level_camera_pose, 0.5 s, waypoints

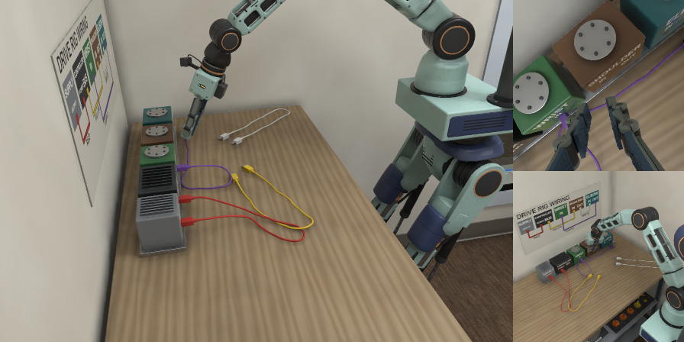R -204 530 1134, -42 91 2, 21 8 97, 25. Base. Camera 649, -2 51 86, 100 3 0
R449633534458591502521508597025 B500500500

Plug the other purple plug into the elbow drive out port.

R443636560459589518570518569025
